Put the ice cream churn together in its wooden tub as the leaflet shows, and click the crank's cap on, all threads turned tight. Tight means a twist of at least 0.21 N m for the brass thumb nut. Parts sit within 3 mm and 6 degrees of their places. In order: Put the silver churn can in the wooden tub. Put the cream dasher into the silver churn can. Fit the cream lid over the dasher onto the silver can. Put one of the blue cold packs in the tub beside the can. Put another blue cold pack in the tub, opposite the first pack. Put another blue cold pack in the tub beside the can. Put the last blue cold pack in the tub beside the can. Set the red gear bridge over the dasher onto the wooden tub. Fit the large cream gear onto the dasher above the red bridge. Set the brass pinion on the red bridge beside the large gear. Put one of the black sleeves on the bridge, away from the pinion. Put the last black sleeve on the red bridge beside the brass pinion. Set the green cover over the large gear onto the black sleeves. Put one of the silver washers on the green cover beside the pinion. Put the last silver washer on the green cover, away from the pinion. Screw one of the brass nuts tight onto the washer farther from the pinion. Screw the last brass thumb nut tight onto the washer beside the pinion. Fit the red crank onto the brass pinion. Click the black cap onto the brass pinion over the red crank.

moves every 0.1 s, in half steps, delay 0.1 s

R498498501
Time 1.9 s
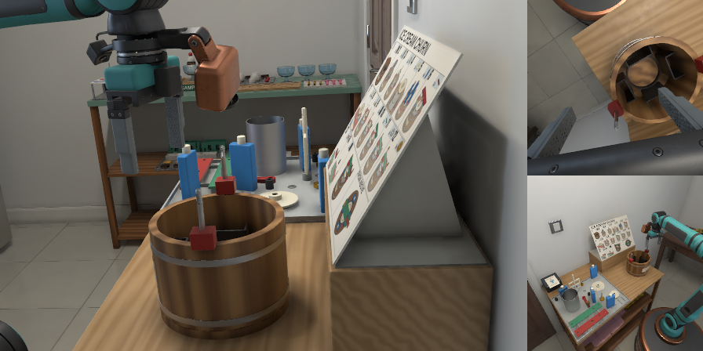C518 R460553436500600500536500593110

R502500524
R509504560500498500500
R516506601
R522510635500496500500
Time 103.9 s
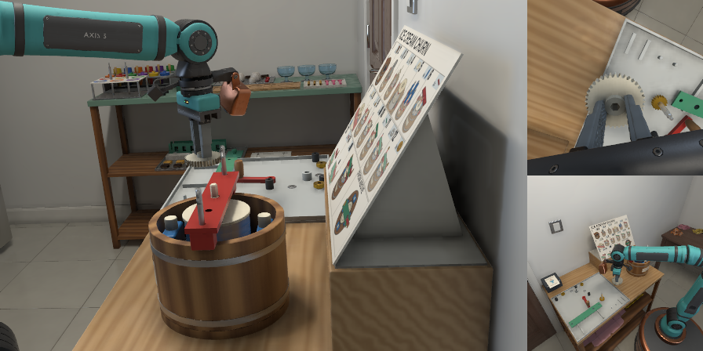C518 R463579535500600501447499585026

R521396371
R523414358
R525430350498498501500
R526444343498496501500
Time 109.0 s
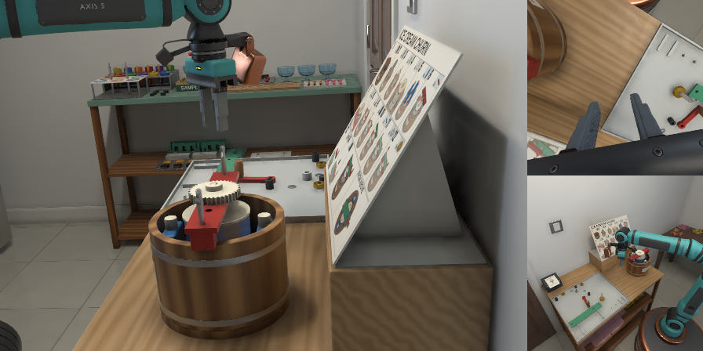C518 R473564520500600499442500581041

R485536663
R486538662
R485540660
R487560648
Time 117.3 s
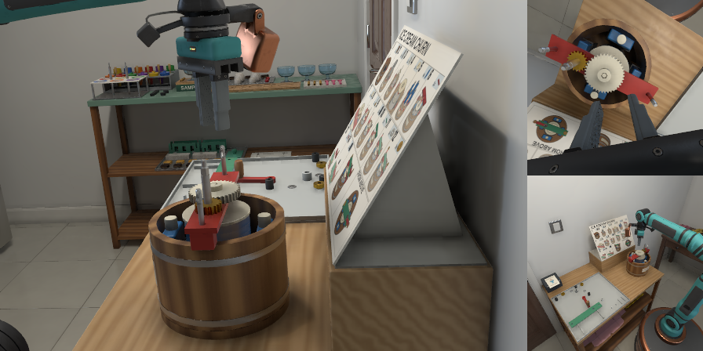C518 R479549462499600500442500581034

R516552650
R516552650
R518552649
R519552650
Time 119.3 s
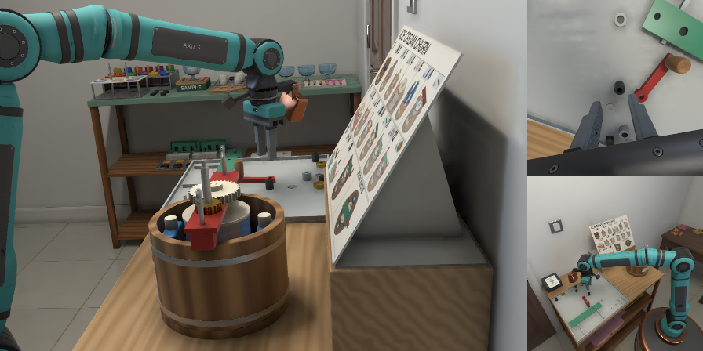C518 R496599578500600500444500583034

R499532505502500499500
hold
hold
hold
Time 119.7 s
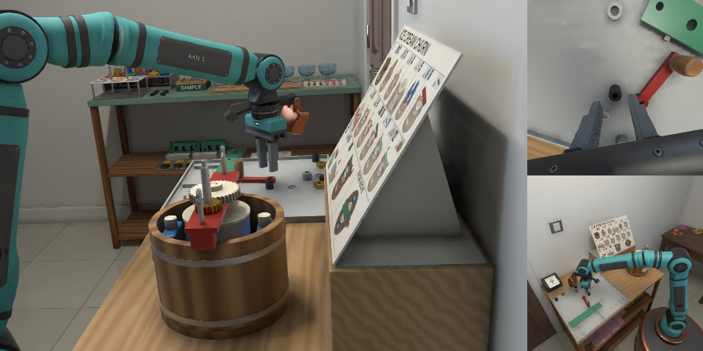C518 R496605579500600500444500583034

R497518499
R497536499
R497550499
R499548498
R499538498
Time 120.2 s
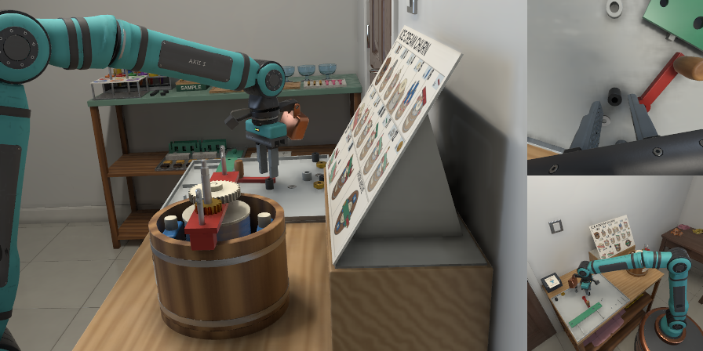C518 R496610579500600500444500583034

R499526498
hold
R497504499
hold
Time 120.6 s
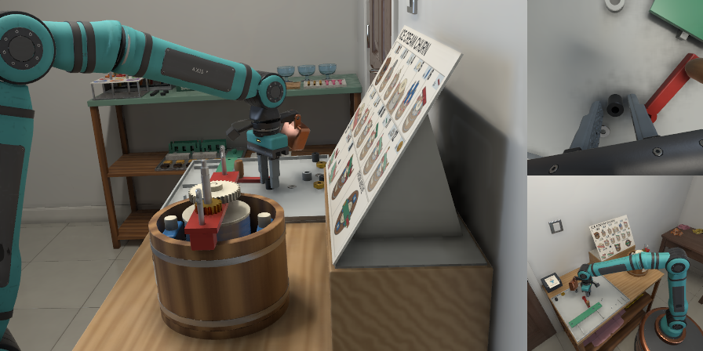C518 R496616579500600500444500583034

hold
R497496499500500500466
hold
hold
hold
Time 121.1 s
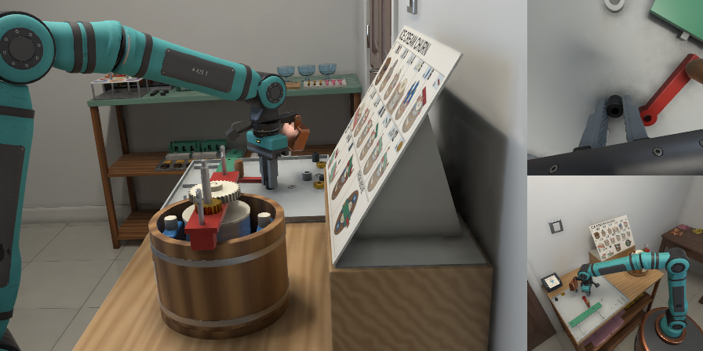C518 R496616579500600500444500583019

R495484487
R493458467
R488430435
R483414401
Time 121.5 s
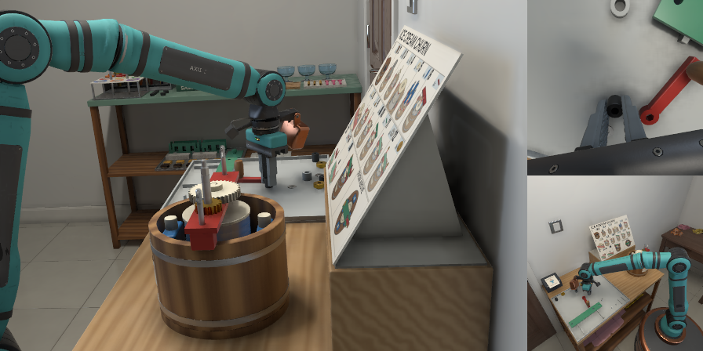C518 R496613576500600500444500583019

R478410377
R476412364
R476412362
R476414362
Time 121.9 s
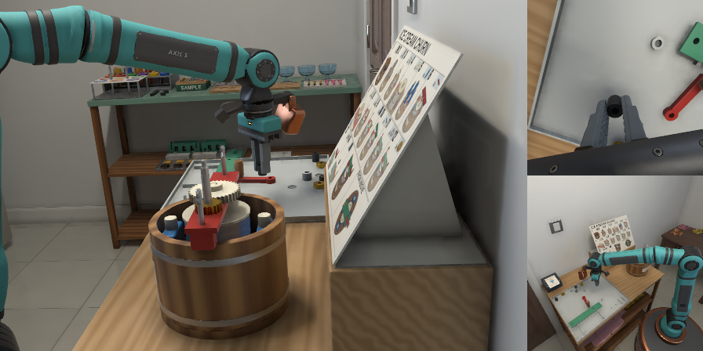C518 R492598557500600501444499583019

R476414362
R475412360
R475412360
R475412360
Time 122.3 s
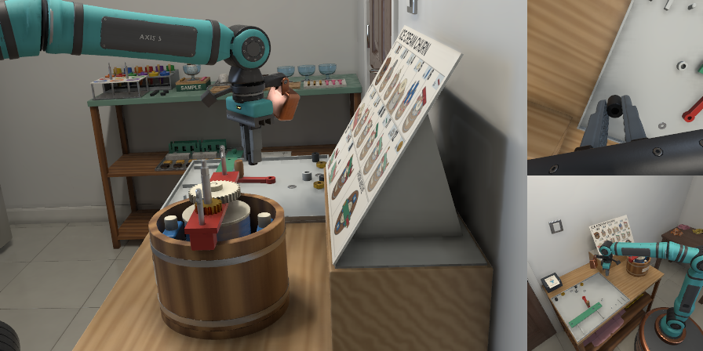C518 R488584534500600501444499583019

R475412360
R475412360
R477412359
R477412359
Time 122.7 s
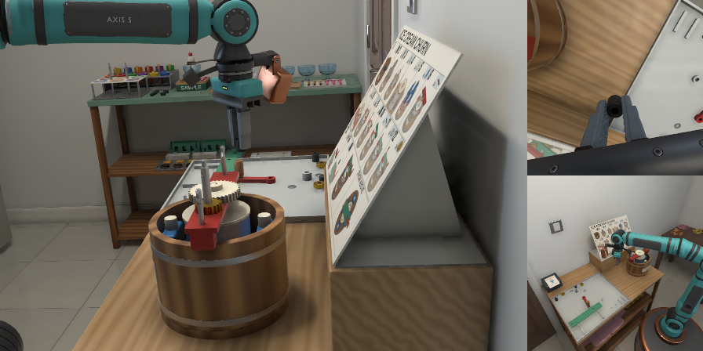C518 R484570511500600501444499583019

R477414359
R475414360
R478440377
R484484408
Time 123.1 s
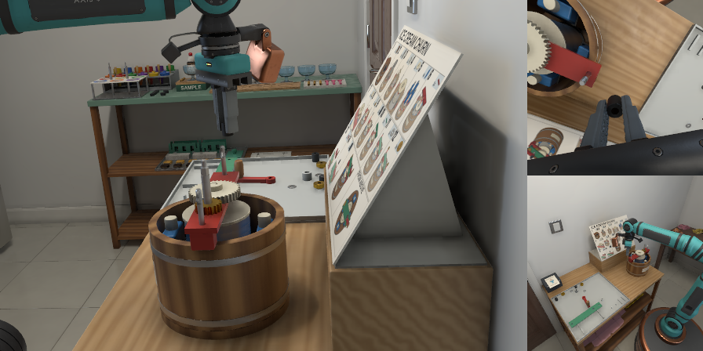C518 R480556488500600501444499583019

R491516443
hold
R498510492
R497502499
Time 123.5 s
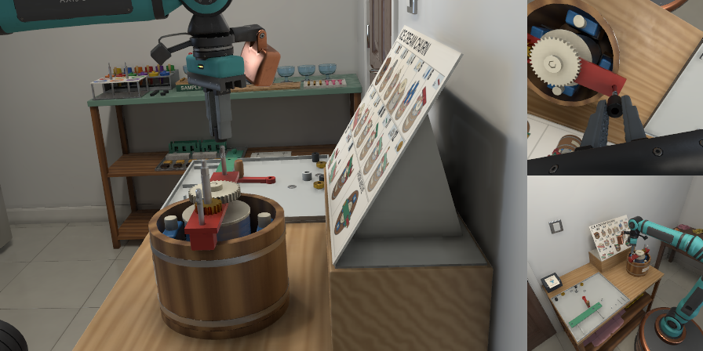C518 R479557478500600500444500583019

hold
hold
R500506500
R500514500
R500526500
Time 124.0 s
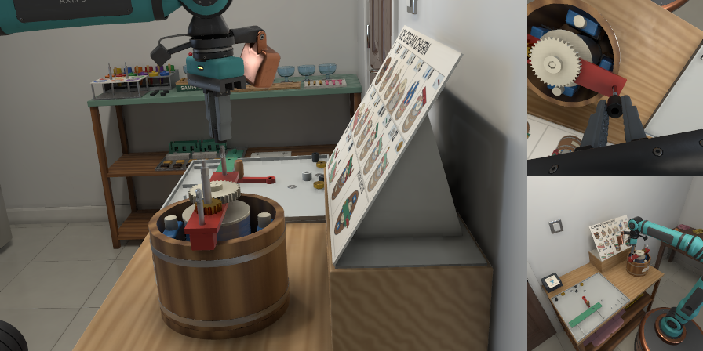C518 R479558478500600500444500583019

R498532501501500497500
R498530501
R497526499
R497516499500500500500
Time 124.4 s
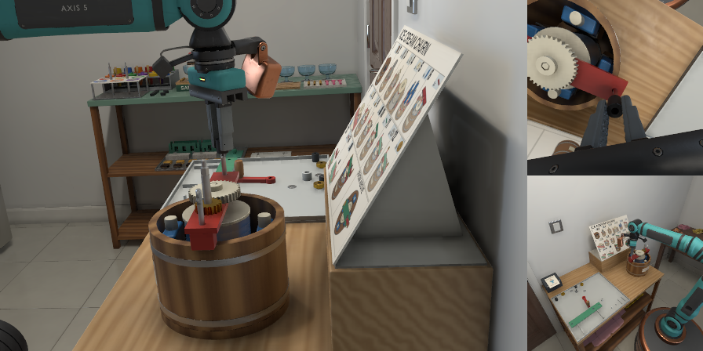C518 R479563478501600500444500583019

hold
hold
hold
R498516501
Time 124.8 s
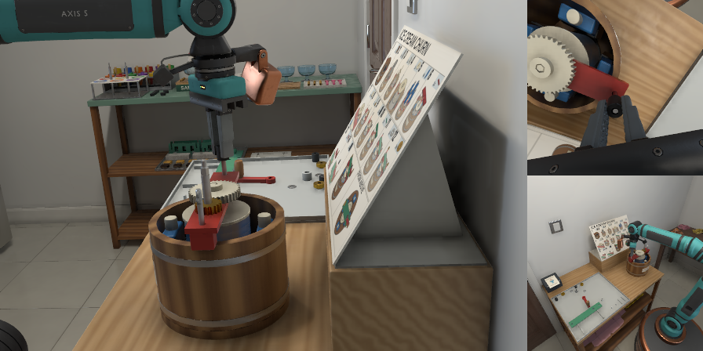C518 R479565478500600500444500583019

R498534501
R498542501
R497534499
R497518499
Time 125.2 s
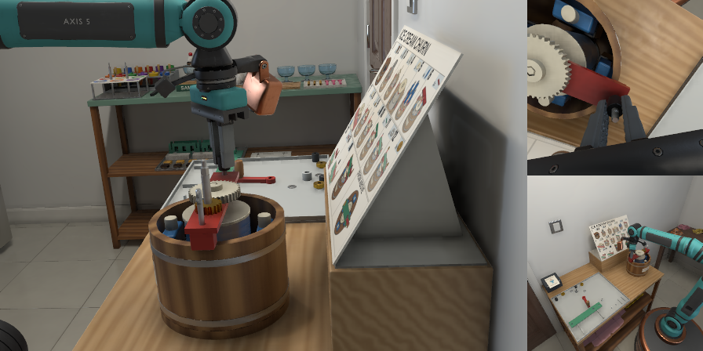C518 R479570478500600500444500583019

hold
hold
R497500499500500500516
hold
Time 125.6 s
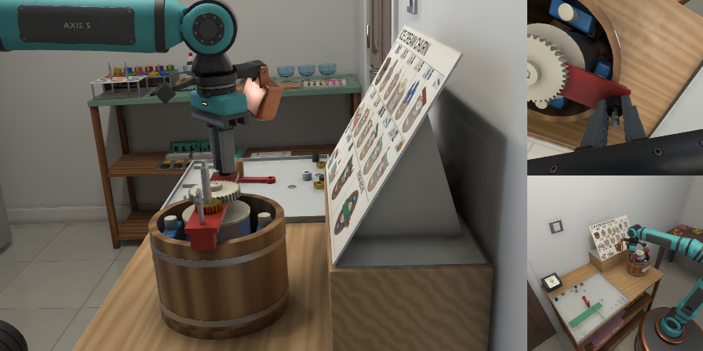C518 R479572478500600500444500583022

hold
hold
R498490501
R498460501
R500422504500502500500
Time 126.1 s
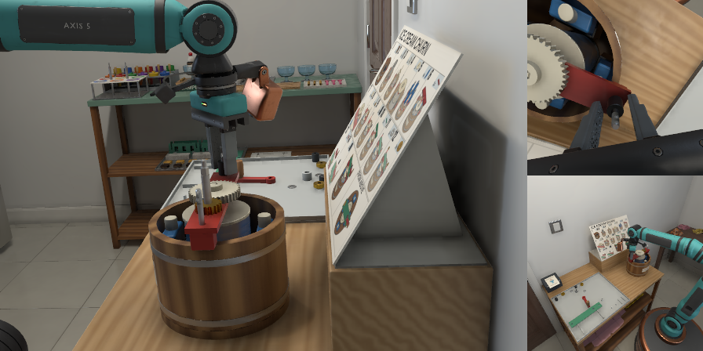C518 R479572478500600500444500583035

R506392522500510500500
R514388549500522500500
R526432591500538500500
R535484623500550500500
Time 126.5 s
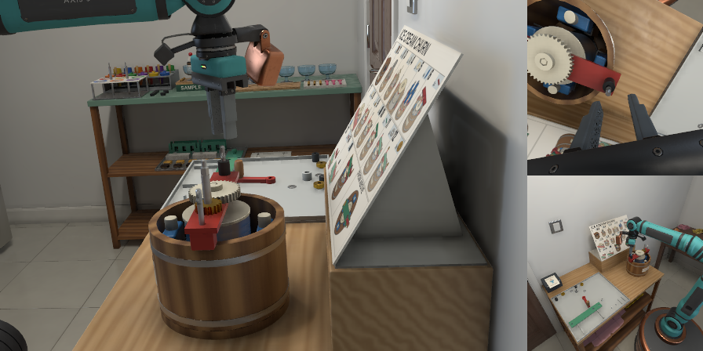C518 R481556483501600500450500587035

R543530644500558500500
R545550652500562500500
R546554653502564499500
R546556653502564499500
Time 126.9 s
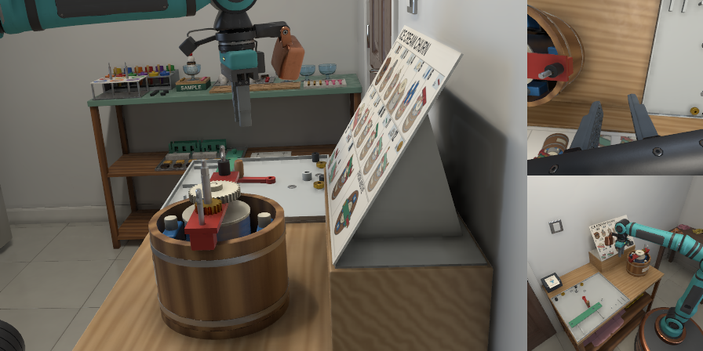C518 R488559506500600499481501598035

R545556652502564499500
R545556652503562501500
R545556652503562501500
R544554650502562499500
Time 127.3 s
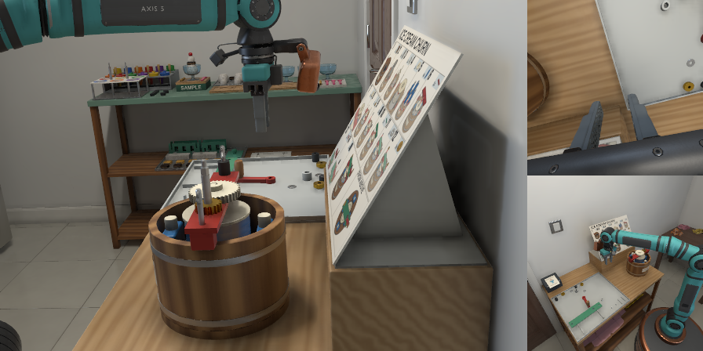C518 R497569531500600500517500598035

R544554650502564499500
R544554650500564500500
R544554650502562499500
R546556649502562499500
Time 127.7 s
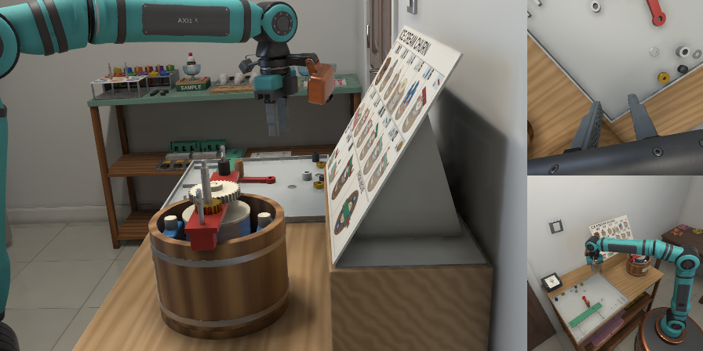C518 R505578556500600499552500586035

R544554650502562499500
R546554649502562499500
R546554649500562500500
R546554649502562499500
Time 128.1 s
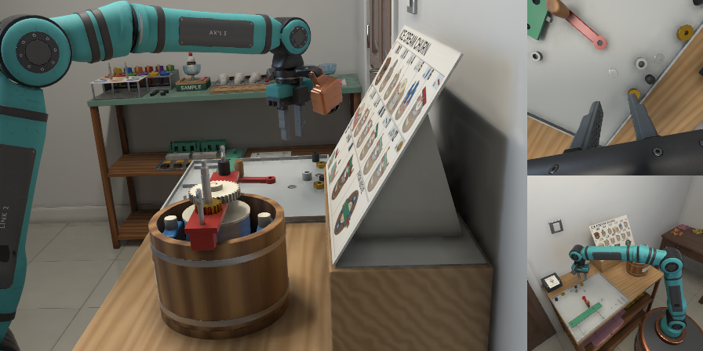C518 R513587581501600499578500562035

R543552648503562501500
R543552648503562501500
R545552647503562501500
R544552645500560500500
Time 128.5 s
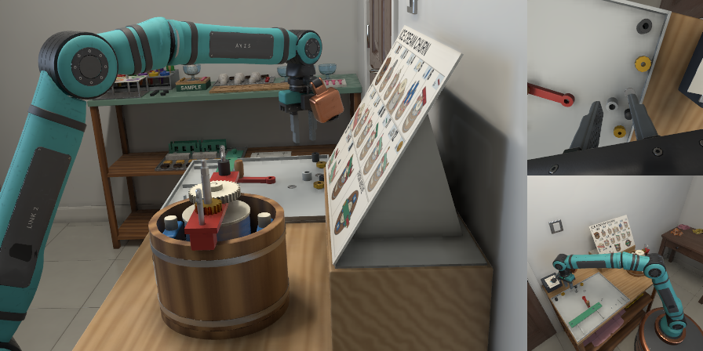C518 R521597606500600500595500530035

R537544626500552500500
R529534599500542500500
R517520557502526499500
R506506527
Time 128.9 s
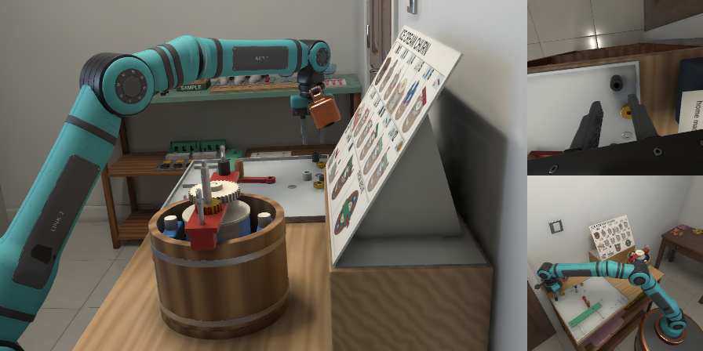C518 R528604626500600499600500501035

hold
hold
hold
hold
R499518498
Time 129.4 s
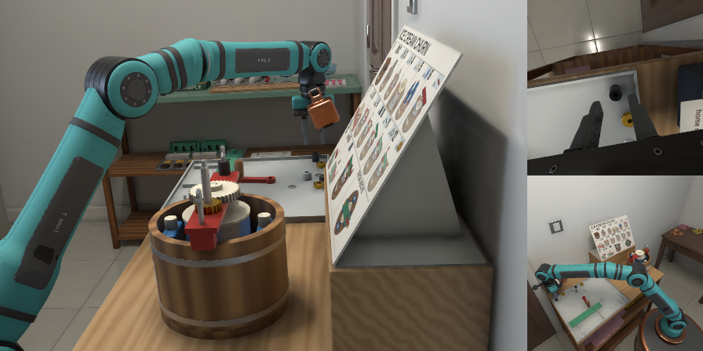C518 R528605628500600500600500498035

R499538498
R499552498
R499548498
R497536499
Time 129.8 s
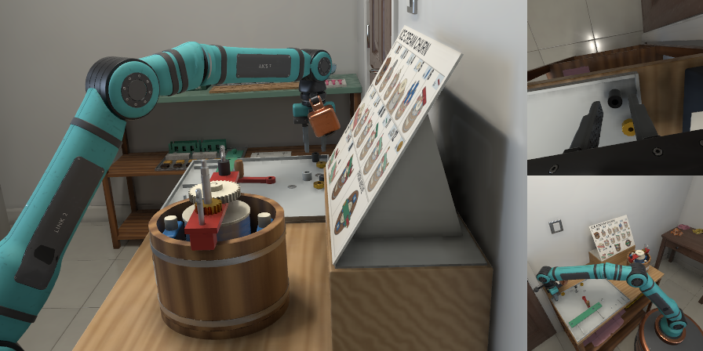C518 R528612628500600500600500498035

R497524499
hold
hold
hold
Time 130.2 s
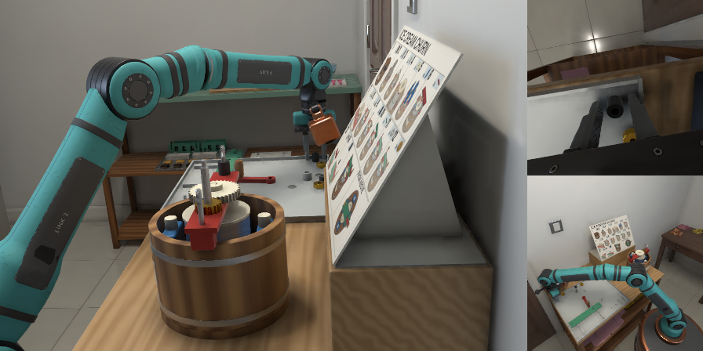C518 R528616628500600500600500498035

hold
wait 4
R497496499500500500466
hold
hold
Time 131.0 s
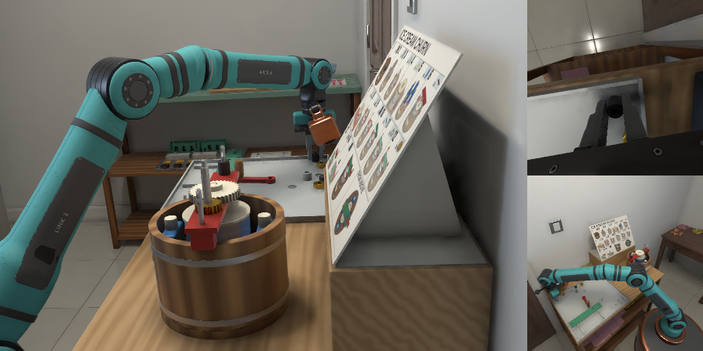C518 R528616628500600500600500498019

hold
R496478493
R494444485
R487416457
R477408419
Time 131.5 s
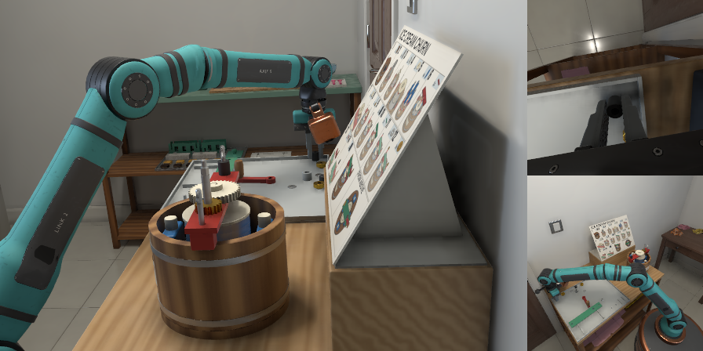C518 R528614628500600500600500498019

R468420380
R463432358
R461442350
R460450348
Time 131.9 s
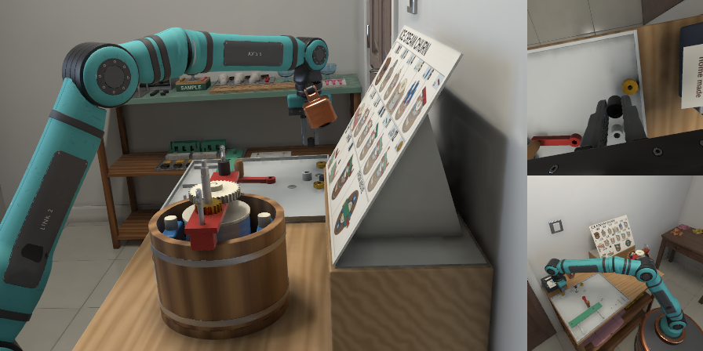C518 R524600611500600501600500498019

R460450348
R459450346
R458448349
R460450348
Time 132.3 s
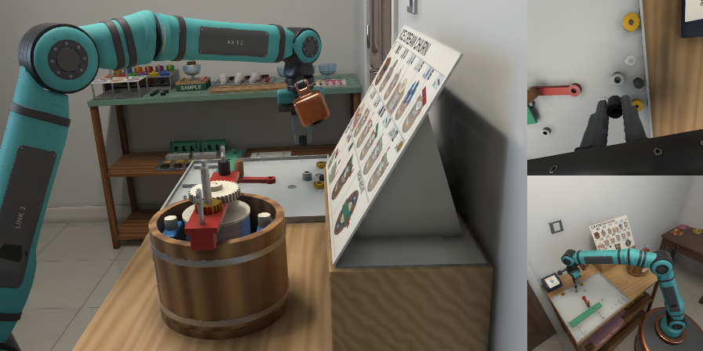C518 R517592586500600501600500498019

R460450348
R460450348
R459448346
R459448346
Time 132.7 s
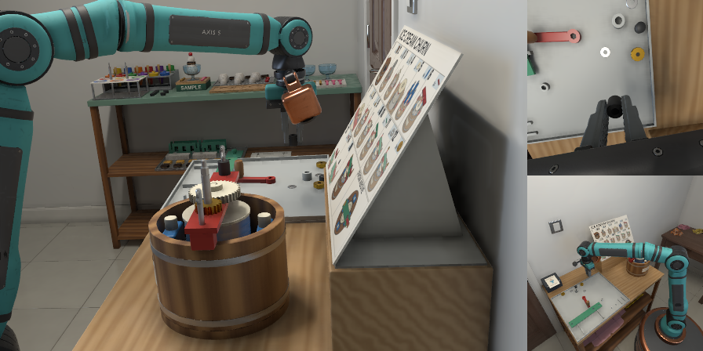C518 R511584561500600501600500498019

R460448348
R460450348
R460450348
R461450347
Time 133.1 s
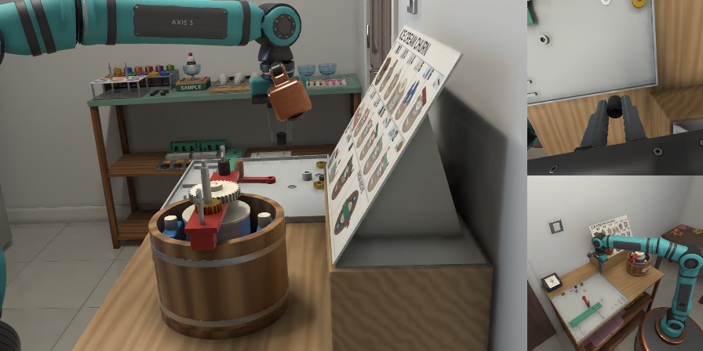C518 R504576536500600501600500498019

R461448347
R461448347
R459448346
R459450346
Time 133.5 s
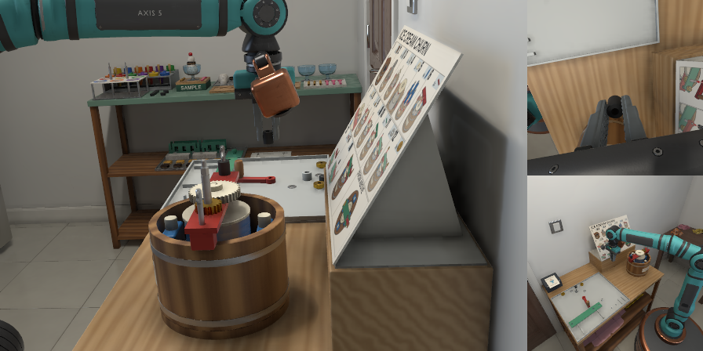C518 R497568511500600501600500498019

R459450346
R461450347
R461448347
R461448347
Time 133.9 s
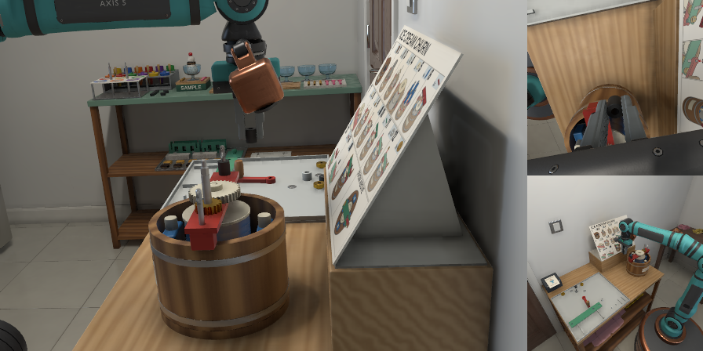C518 R490560486500600501600500498019

R460448345
R460450345
R460450345
R460450345
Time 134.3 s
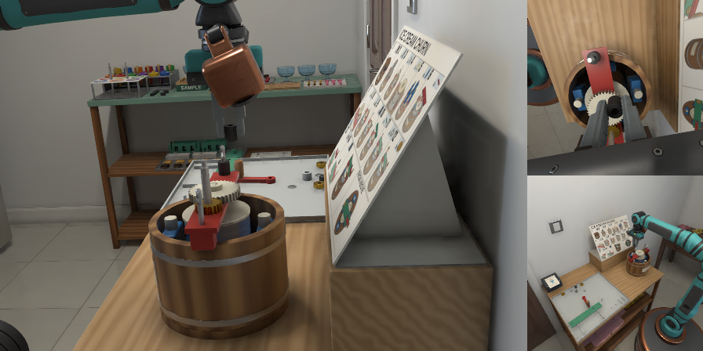C518 R484552460500600501600500498019

R463468351
R464502357
R471538385
R481566426
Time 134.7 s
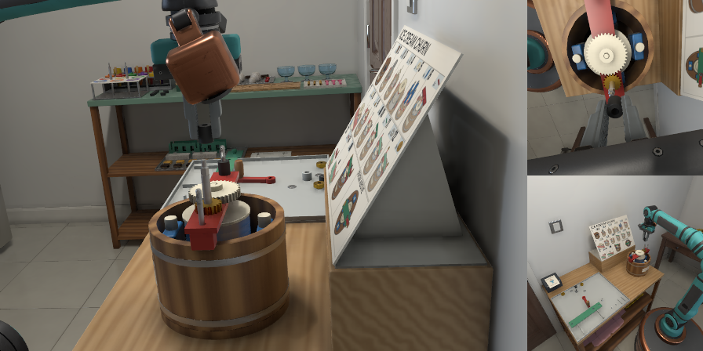C518 R477547436500600501600500498019

R492564466
R497542490
hold
hold
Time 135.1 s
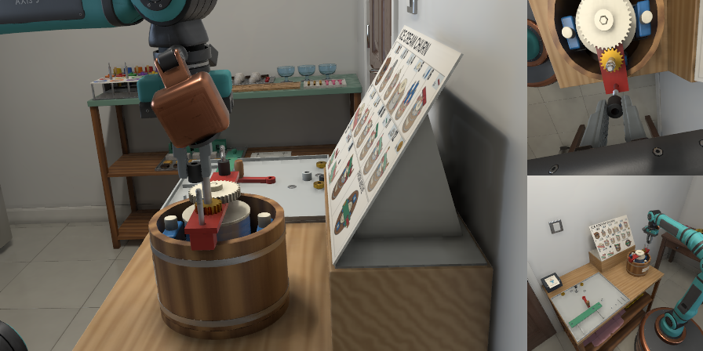C518 R475557426500600500600500498019

hold
R500500500
hold
R500500500
R500500500
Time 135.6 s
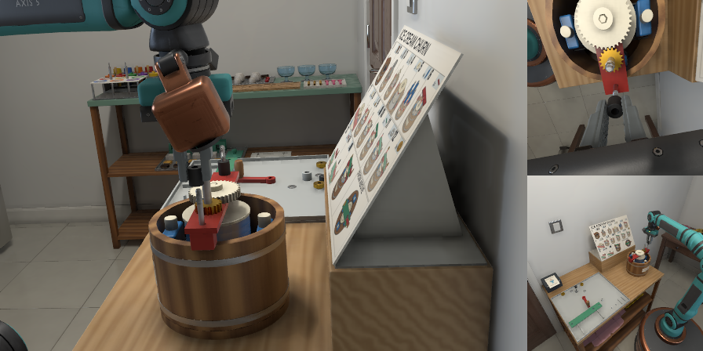C518 R475558426500600500600500498019

hold
R498500501
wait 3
R499500503
R500504504
